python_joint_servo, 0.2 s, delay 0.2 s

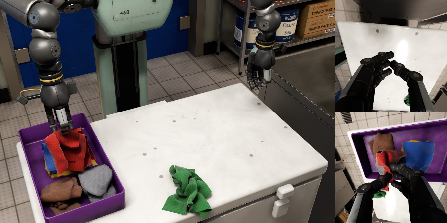R joints 137 56 -137 100 -71 17 -51, 559 -404 1042, 19 0 -98, -98 1 -19, 1, tips 0 -7 143, 23 5 145, 0 11 147, -23 5 145. L joints 124 39 -128 101 -71 22 -34, 542 269 993, -1 1 -100, 100 -2 -1, 0, tips 0 6 145, 23 -3 146, 0 -9 147, -23 -4 146. Torso joints 717. Base. Camera 1491 -527 1780, -72 34 -60, 43 90 0
right.servo_j([2.395, 0.974, -2.384, 1.746, -1.246, 0.290, -0.886])
right.gripper.move(0.001)
right.move_thumb(0.000, -0.007, 0.143)
right.move_index(0.023, 0.005, 0.145)
right.move_middle(0.000, 0.011, 0.147)
right.move_ring(-0.023, 0.005, 0.145)
left.servo_j([2.165, 0.686, -2.236, 1.766, -1.238, 0.385, -0.595])
left.gripper.move(0.000)
left.move_thumb(0.000, 0.006, 0.145)
left.move_index(0.023, -0.003, 0.146)
left.move_middle(0.000, -0.009, 0.147)
left.move_ring(-0.023, -0.004, 0.146)
torso.move(0.717)
base.move(0.000, 0.000, 0.000)

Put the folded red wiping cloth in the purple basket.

right.servo_j([2.298, 1.180, -2.237, 1.920, -1.206, 0.015, -0.870])
right.gripper.move(0.000)
right.move_thumb(0.000, -0.001, 0.140)
right.move_middle(0.000, 0.005, 0.144)
right.move_ring(-0.023, 0.004, 0.145)
left.servo_j([2.165, 0.685, -2.237, 1.765, -1.238, 0.386, -0.595])
left.move_thumb(0.000, 0.004, 0.144)
left.move_middle(0.000, -0.007, 0.146)
